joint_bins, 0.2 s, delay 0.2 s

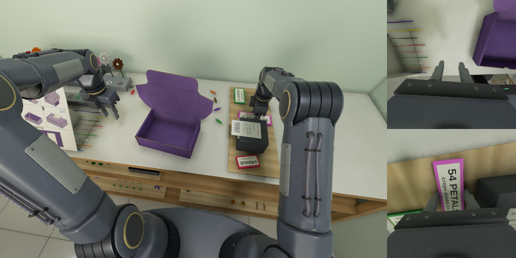R joints -19 59 -29 62 5 64 92, 616 -173 784, 0 0 -100, -100 3 0, 58. L joints 13 16 -8 92 -18 66 -20, 428 403 897, 0 0 -100, -9 -100 0, 36. Torso joints 398. Base. Camera 46 14 1403, 59 10 -80, 17 -98 0

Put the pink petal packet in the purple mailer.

127 125 127 126 127 133 128 126 128 128 128 128 128 128 128 84 128 128 128 128
